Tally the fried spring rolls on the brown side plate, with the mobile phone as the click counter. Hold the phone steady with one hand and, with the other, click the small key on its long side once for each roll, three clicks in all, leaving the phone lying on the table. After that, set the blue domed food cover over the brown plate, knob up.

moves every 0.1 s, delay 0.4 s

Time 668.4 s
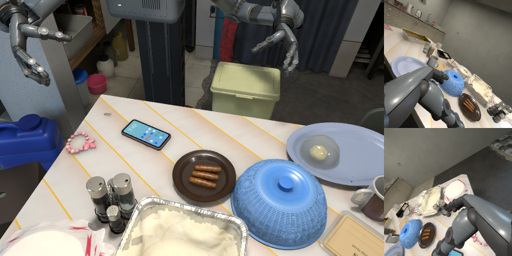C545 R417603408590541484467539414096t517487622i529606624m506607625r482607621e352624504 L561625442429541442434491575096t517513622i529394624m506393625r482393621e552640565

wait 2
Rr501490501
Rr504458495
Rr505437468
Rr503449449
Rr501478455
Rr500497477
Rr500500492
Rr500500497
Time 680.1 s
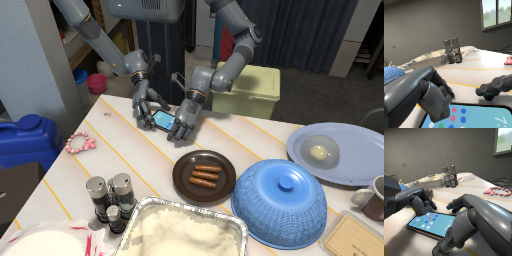C545 R475677436563567460454490412091t518493623i528600625m506601625r487540567e404580472 L486679412456587477504528596000t524456581i523453624m506456575r487460567e559648520

Rt500507501i500502500m500497500r500500499
Rt500515500i500501500m500491499r500500497
Rt501524498i500496500m500485499
Rt501525498i500492500m500485499r500500497
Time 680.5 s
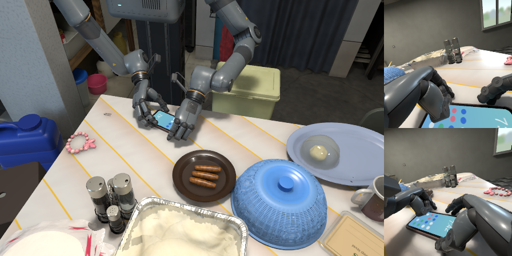C545 R475677436563567460454490412069t517504623i527586625m506593625r487540567e404580472 L486679412456587477504528596000t524456581i523453624m506456575r487460567e559648520

Rt501524497m500483498r500500497
Rt500524497i500495499m500480498r500500497
Rm500479498r500500497
Rm500478498r500500497
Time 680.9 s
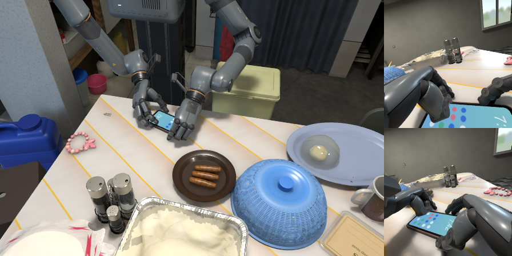C545 R475677436563567460454490412064t518508624i527582625m506595625r487540564e404580472 L486679412456587477504528596000t524456581i523453624m506456575r487460567e559648520

hold
Rr500501497
L501501503499501500500
L502501507
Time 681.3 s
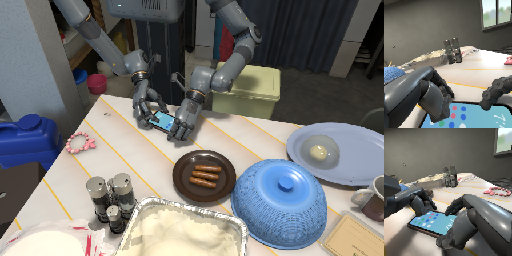C545 R475677436563567460454490412060t518509624i526576624m506596625r487540561e404580472 L486679412456587477504528596000t524456581i523453624m506456575r487460567e559648520

Rr500501499 L503501508
L504501506
L503502505500501500500
L503502504
L502502503
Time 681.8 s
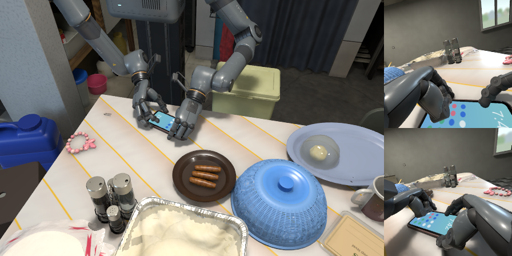C545 R475677436563567460454490412060t518509624i526576624m506596625r487541557e404580472 L486679414456587476505529596000t524456581i523453624m506456575r487460567e560647521

Li500503499
L499500498i500504499
L496499495i500505498
L494500492i500505498
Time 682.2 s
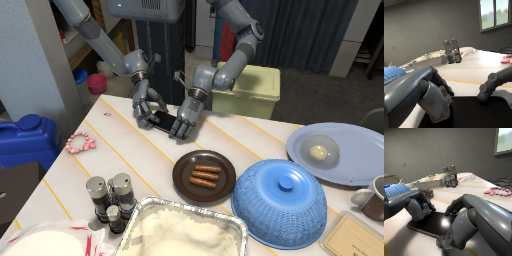C545 R475677436563567460454490412060t517509624i526576624m506596625r486542557e404580472 L487679416456586476506529595000t524456581i524450625m506456575r487460567e562646523

L494500491i500504498
hold
L499500498
Li500499501
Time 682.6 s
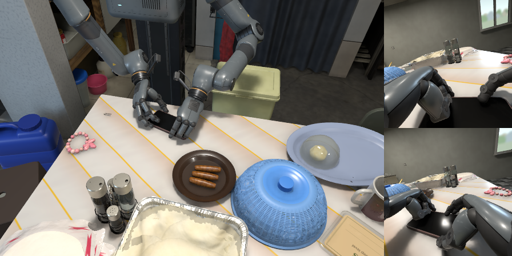C545 R475677436563567460455490411060t517509624i526576624m506596625r486542557e404580472 L487679415456586477506529596000t524456581i524452624m506456575r487460567e561646522

Li500498501
hold
L501501501500499500500i500501500
L502502502i500499501
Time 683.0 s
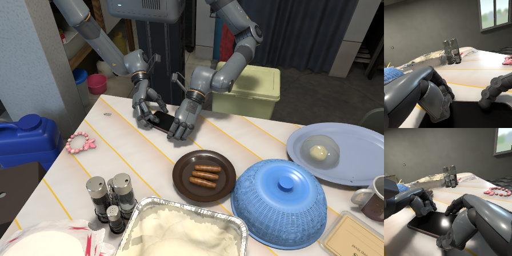C545 R475677436563567460454490412060t517509624i526576624m506596625r486542557e404580472 L485679413456587477506529596000t524456581i523457622m506456575r487460567e560647519

L503502504
L504502506e501500508
L504502506
L504502505i500501500
